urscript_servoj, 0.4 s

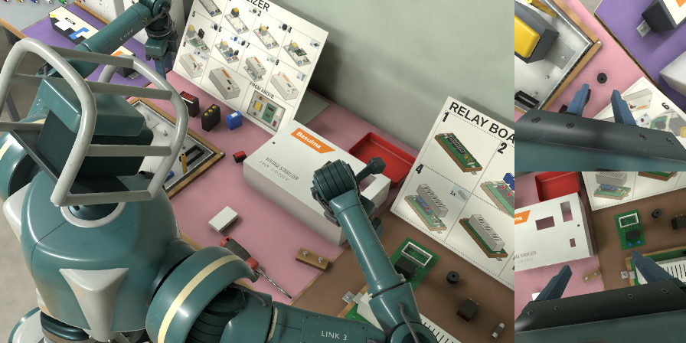R joints 65 55 -55 127 -116 99 60, 446 -219 173, 42 0 -91, 1 -100 0, 110. L joints 65 49 -47 61 -116 102 123, 546 459 102, 1 0 -100, 87 50 0, 42. Torso joints 318. Base. Camera -254 -601 1214, 48 44 -76, 67 -74 0
servoj([1.1366, 0.9537, -0.9613, 2.2085, -2.0298, 1.7197, 1.0556]) # right
rq_move(0) # right
servoj([1.1369, 0.8611, -0.8139, 1.0637, -2.0242, 1.7759, 2.1384]) # left
rq_move(158) # left
set_torso([0.318])
set_base([0.000, 0.000, 0.0000])

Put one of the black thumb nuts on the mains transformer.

servoj([1.1366, 0.8496, -0.8154, 1.0359, -2.0301, 1.7593, 2.1305]) # left
